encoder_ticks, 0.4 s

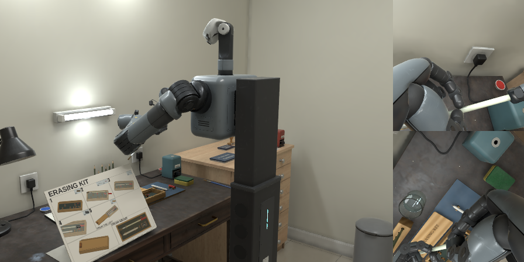R joints 49 40 -33 82 85 -96 131, 623 -111 295, -7 89 -44, -13 -45 -88, 0, tips 15 33 124, 24 52 124, 6 45 64, -14 43 56. L joints 40 31 -46 93 53 -52 80, 622 -40 243, -20 -76 -62, -93 -5 36, 0, tips 17 -37 108, 24 -52 110, 6 -45 64, -14 -43 56. Torso joints 754. Base. Camera -901 1301 696, 64 -75 -19, -76 -65 0
2604,2506,1673,2986,3016,961,3535,0,15,33,124,24,52,124,6,45,64,-14,43,56,2499,2405,1523,3111,2649,1454,2953,0,17,-37,108,24,-52,110,6,-45,64,-14,-43,56,754,0,0,2048

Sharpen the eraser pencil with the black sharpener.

2616,2498,1668,2967,3024,944,3550,0,16,32,124,24,53,124,6,45,64,-13,43,56,2500,2403,1523,3109,2651,1455,2951,0,23,-59,95,23,-30,90,6,-45,64,-14,-43,56,754,0,0,2048
